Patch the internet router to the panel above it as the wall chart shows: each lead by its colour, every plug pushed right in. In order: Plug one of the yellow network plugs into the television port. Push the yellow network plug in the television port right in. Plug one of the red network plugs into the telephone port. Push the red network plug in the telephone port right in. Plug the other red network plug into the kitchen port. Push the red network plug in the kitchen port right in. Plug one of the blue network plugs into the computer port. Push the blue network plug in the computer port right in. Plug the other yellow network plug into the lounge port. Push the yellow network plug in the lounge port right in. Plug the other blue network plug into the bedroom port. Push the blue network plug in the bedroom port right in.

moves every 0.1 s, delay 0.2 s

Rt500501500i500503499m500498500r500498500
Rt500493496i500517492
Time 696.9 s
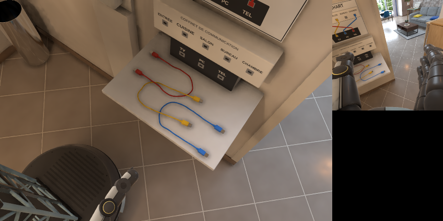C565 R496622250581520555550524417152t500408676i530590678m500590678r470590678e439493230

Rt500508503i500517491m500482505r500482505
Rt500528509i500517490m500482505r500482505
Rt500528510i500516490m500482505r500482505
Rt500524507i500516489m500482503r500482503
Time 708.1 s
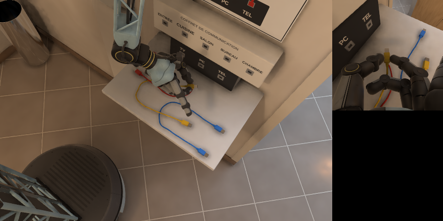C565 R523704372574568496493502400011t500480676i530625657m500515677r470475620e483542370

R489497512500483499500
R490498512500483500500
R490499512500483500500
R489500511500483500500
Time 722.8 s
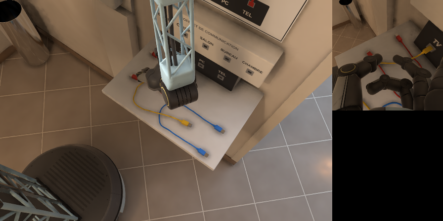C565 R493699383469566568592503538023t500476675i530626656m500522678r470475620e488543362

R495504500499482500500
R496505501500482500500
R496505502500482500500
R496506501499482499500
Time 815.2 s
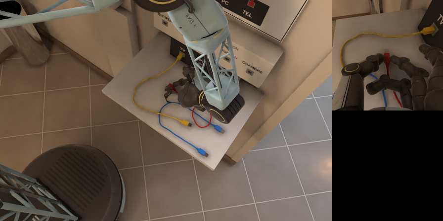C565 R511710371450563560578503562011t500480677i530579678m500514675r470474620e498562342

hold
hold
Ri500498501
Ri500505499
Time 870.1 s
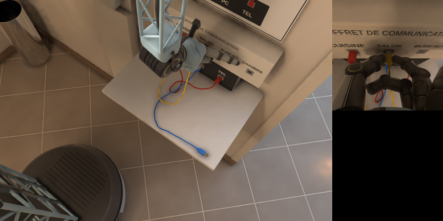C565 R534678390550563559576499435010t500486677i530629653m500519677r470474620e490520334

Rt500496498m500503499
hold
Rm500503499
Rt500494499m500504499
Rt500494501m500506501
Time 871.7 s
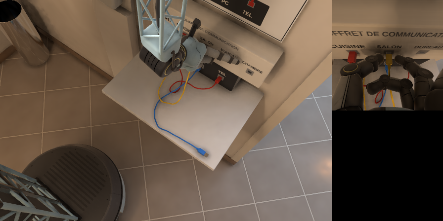C565 R534678390550563559577500436024t500479676i530626655m500527678r470474620e490520333

R494502490503497502500
R496502494
R499501498
hold
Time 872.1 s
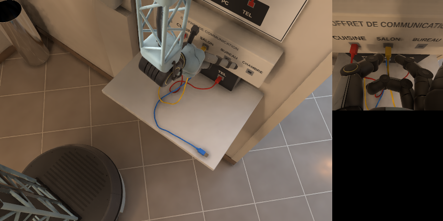C565 R532678386547562563579503438024t500479676i530626655m500527678r470474620e492521326

hold
Rt500512498m500490500
Rm500484495
Rt500511498m500484494
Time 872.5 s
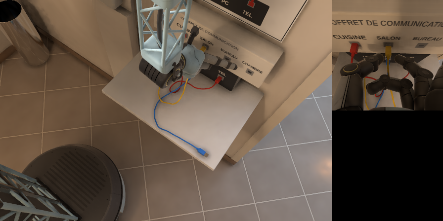C565 R532678386547562563579503438021t500481676i530626656m500525678r470474620e492521326

Rm500484494
Rt500506499m500486495
Rt500508498m500485494
Rt500511496m500486493
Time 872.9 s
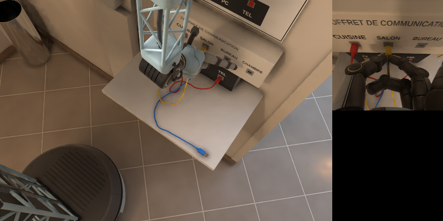C565 R532678386547562563579503438001t500488675i530626656m500512675r470474620e492521326

Rt500513494
Rt500508496
hold
hold
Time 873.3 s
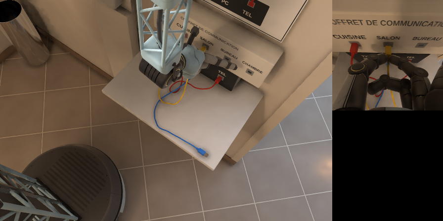C565 R532678386547562563579503438001t500489676i530626656m500512675r470474620e492521326

R501500501
R502500503
R503500505
R505500507
R506500508
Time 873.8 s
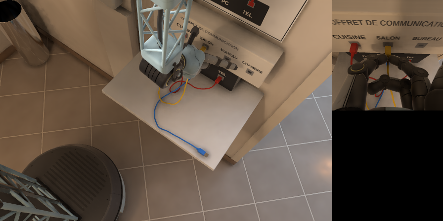C565 R532679386546562563579503438001t500488675i530626656m500512674r470474620e492521326

R507500509
hold
R504500504
R502500501
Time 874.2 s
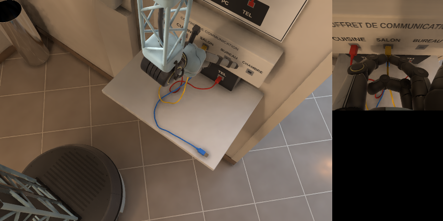C565 R533679387546563563579504439001t500488675i530626656m500512674r470474620e492521327

R499500498
hold
R500500500
R501500501
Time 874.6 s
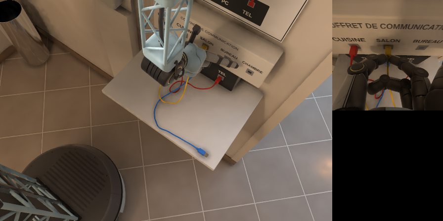C565 R533678387546562563579503439001t500488675i530626656m500512674r470474620e492521326

hold
hold
Rt500488500m500507498
hold
hold
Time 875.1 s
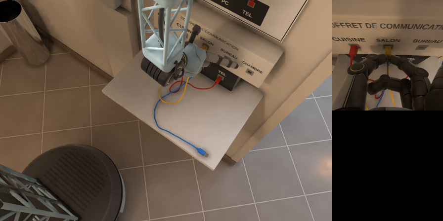C565 R533678387546562563579503438001t500488675i530626656m500512674r470474620e492521326

Rm500512502
Rt500497500m500506504
Rm500501503
Rm500498503
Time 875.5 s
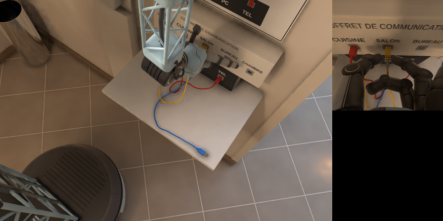C565 R533678387546562563579503438023t500475677i530626656m500522673r470474620e492522326

Rm500499503
hold
hold
R496493492500505500500
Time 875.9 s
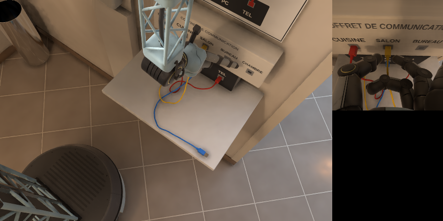C565 R533678387547562563579503438024t500475675i530626656m500523678r470474620e492522326

R492487483500510500500
R490485476500514500500e491484507
R490489473500517500500
R492494472500519500500
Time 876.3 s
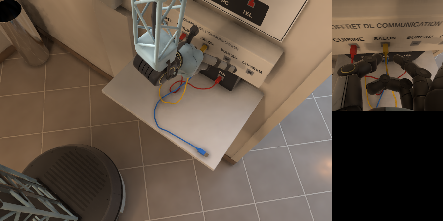C565 R530674381554562557570504429024t500475675i530626656m500523678r470474620e489517328

R493498471500519500500
R493501470500519499500
R493505470499519499500
R493509470499519500500
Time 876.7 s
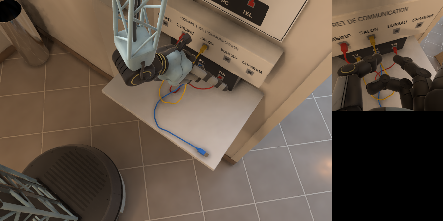C565 R527673368567562540548504412024t500475675i530626656m500523678r470474620e488515330

R493512470500520500500
R494514469500520500500
R495517470499520500500
R496520471499519499500
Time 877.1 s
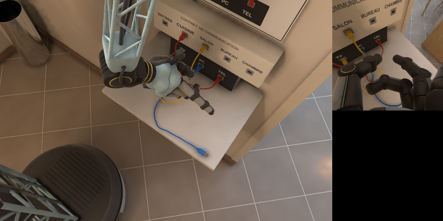C565 R524677354576562520522504402024t500475675i530626656m500523678r470474620e491520331

R496521471500519499500
R497522471500520500500
R498523473499520500500
R499524476499519500500
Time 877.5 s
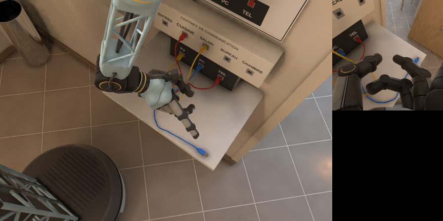C565 R522686341578562497493504400024t500475675i530626656m500523678r470474620e494531331

R500524477500519500500
R501524477500519500500
R502524478499519500500
R503524481499519500500
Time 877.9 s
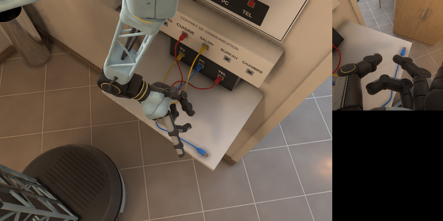C565 R521696329574562476466504406024t500475675i530626656m500523678r470474620e497542330

R504523483500519500500
R504519488500516500500
R503515492500511501500
R501508497500506501500
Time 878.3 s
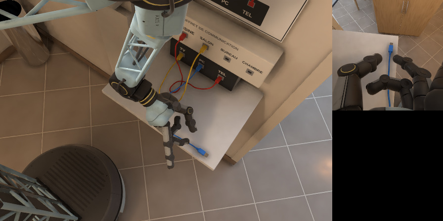C565 R523706322565562457442504418024t500475675i530626656m500523678r470474620e499552328

R500503499
hold
hold
R515503491i500502498
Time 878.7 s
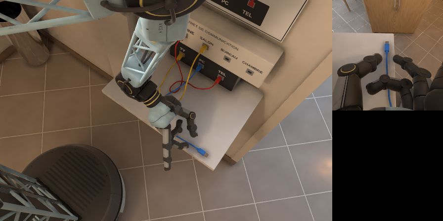C565 R523708321563562453438504422024t500475675i530626656m500523678r470474620e500554328

R528508482
R525515483
R514519490
R505516497
